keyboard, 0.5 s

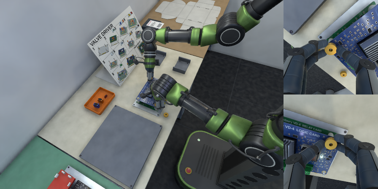R 14 717 634, 0 100 1, 7 -1 100, 19, tips 0 -20 146, 12 15 146, -12 18 147. L 44 718 453, 0 100 -1, -29 1 96, 16, tips 0 19 146, 12 -14 146, -12 -14 147. Base. Camera 766, -4 81 58, 100 5 0

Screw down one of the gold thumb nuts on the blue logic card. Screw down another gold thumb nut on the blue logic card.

R> a1 w1 e53 x19 thumb 0 20 -8 index 0 -10 -5 middle 0 -14 -5 L> d1 e58 x16 thumb 0 -8 -4 index 0 6 -2 middle 0 6 -3
